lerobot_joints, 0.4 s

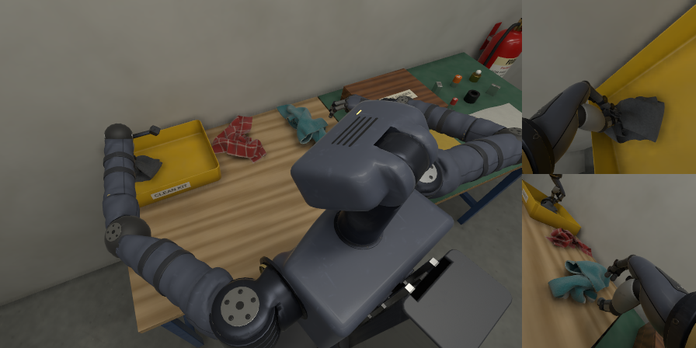R joints 103 111 -119 108 151 -26 -79, 437 -462 104, 46 23 -86, 77 38 52, 44, tips 15 17 124, 23 76 125, 6 76 125, -10 40 66, -21 39 60. L joints 76 21 -68 47 51 -59 15, 778 219 85, 4 15 -99, -98 17 -1, 2, tips 15 -34 125, 23 -50 126, 7 -52 126, -10 -43 56, -22 -42 51. Torso joints 652. Base. Camera -25 259 875, 47 -36 -81, -62 -78 -1
{"right_j1.pos": 102.7, "right_j2.pos": 110.5, "right_j3.pos": -119.4, "right_j4.pos": 108.1, "right_j5.pos": 150.8, "right_j6.pos": -25.9, "right_j7.pos": -79.1, "right_grip.pos": 46, "right_thumb_x.pos": 15.3, "right_thumb_y.pos": 16.9, "right_thumb_z.pos": 124.0, "right_index_x.pos": 23.3, "right_index_y.pos": 76.4, "right_index_z.pos": 125.3, "right_middle_x.pos": 6.3, "right_middle_y.pos": 76.3, "right_middle_z.pos": 125.0, "right_ring_x.pos": -10.2, "right_ring_y.pos": 40.2, "right_ring_z.pos": 66.0, "right_little_x.pos": -20.7, "right_little_y.pos": 38.7, "right_little_z.pos": 59.8, "left_j1.pos": 76.5, "left_j2.pos": 21.1, "left_j3.pos": -68.0, "left_j4.pos": 47.4, "left_j5.pos": 51.4, "left_j6.pos": -58.9, "left_j7.pos": 14.7, "left_grip.pos": 2, "left_thumb_x.pos": 14.8, "left_thumb_y.pos": -34.0, "left_thumb_z.pos": 125.5, "left_index_x.pos": 23.4, "left_index_y.pos": -50.0, "left_index_z.pos": 125.6, "left_middle_x.pos": 6.7, "left_middle_y.pos": -52.3, "left_middle_z.pos": 126.1, "left_ring_x.pos": -9.8, "left_ring_y.pos": -42.9, "left_ring_z.pos": 55.8, "left_little_x.pos": -21.9, "left_little_y.pos": -41.7, "left_little_z.pos": 50.5, "t1.pos": 651.8, "forward.pos": 0.0, "left.pos": 0.0, "turn_left.pos": 0.0}

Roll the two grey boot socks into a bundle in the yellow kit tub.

{"right_j1.pos": 102.7, "right_j2.pos": 110.5, "right_j3.pos": -119.3, "right_j4.pos": 108.2, "right_j5.pos": 150.7, "right_j6.pos": -25.8, "right_j7.pos": -79.1, "right_grip.pos": 47, "right_thumb_x.pos": 15.5, "right_thumb_y.pos": 16.7, "right_thumb_z.pos": 124.0, "right_index_x.pos": 23.3, "right_index_y.pos": 76.3, "right_index_z.pos": 125.3, "right_middle_x.pos": 7.0, "right_middle_y.pos": 76.5, "right_middle_z.pos": 125.0, "right_ring_x.pos": -10.4, "right_ring_y.pos": 40.3, "right_ring_z.pos": 65.9, "right_little_x.pos": -20.3, "right_little_y.pos": 38.8, "right_little_z.pos": 59.8, "left_j1.pos": 73.0, "left_j2.pos": 23.8, "left_j3.pos": -66.1, "left_j4.pos": 55.8, "left_j5.pos": 56.2, "left_j6.pos": -57.2, "left_j7.pos": 7.7, "left_grip.pos": 0, "left_thumb_x.pos": 17.0, "left_thumb_y.pos": -54.7, "left_thumb_z.pos": 118.5, "left_index_x.pos": 21.8, "left_index_y.pos": -41.3, "left_index_z.pos": 122.4, "left_middle_x.pos": 5.6, "left_middle_y.pos": -43.1, "left_middle_z.pos": 121.6, "left_ring_x.pos": -9.9, "left_ring_y.pos": -43.1, "left_ring_z.pos": 55.7, "left_little_x.pos": -21.3, "left_little_y.pos": -41.2, "left_little_z.pos": 50.9, "t1.pos": 651.8, "forward.pos": 0.0, "left.pos": 0.0, "turn_left.pos": 0.0}
